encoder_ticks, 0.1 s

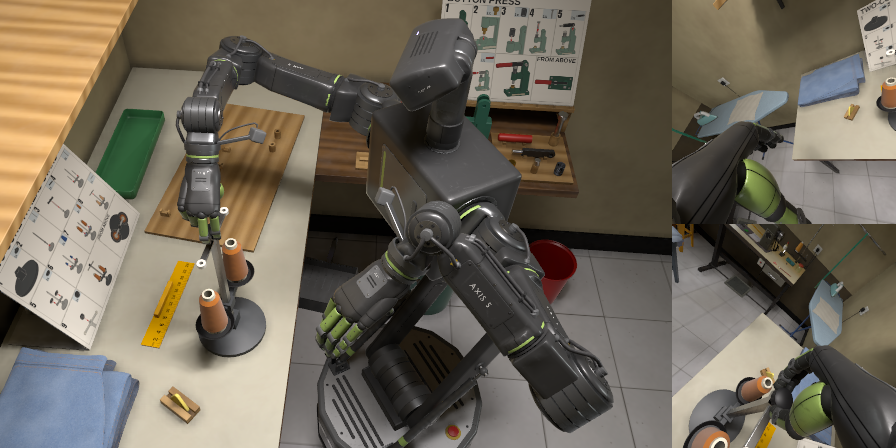R joints 103 47 -82 106 104 -68 -2, 458 -105 356, 1 -2 -100, 46 89 -1, 20, tips 15 29 124, 23 61 125, 6 66 125, -10 42 56, -22 42 51. L joints 124 70 -74 129 98 -101 60, 342 258 447, 0 -1 -100, -100 0 0, 96, tips 15 12 123, 21 -106 124, 4 -106 125, -13 -107 122, -28 -104 102. Torso joints 465. Base. Camera 634 724 1311, -31 -58 -75, -89 45 2
3221,2585,1112,3251,3228,1276,2022,20,15,29,124,23,61,125,6,66,125,-10,42,56,-22,42,51,3459,2844,1210,3514,3164,900,2728,96,15,12,123,21,-106,124,4,-106,125,-13,-107,122,-28,-104,102,465,0,0,2048

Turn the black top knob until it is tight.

3290,2588,1050,3342,3064,1276,2406,5,18,55,115,21,48,120,5,52,120,-10,43,56,-21,41,52,3458,2845,1209,3515,3164,900,2728,96,15,12,123,21,-106,124,4,-106,125,-13,-107,122,-28,-104,102,465,0,0,2048
